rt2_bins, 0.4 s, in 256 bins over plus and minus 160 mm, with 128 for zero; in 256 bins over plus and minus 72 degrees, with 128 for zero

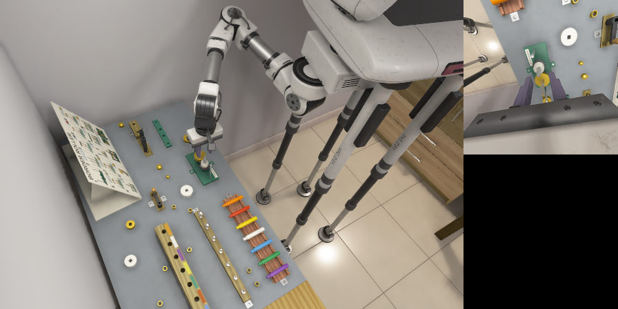R 572 1 133, 0 1 -100, 98 21 0, 33. Base. Camera 761 652 1056, -25 -54 -81, -95 29 10

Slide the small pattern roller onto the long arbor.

0 169 151 133 135 129 101 150 128 128 128
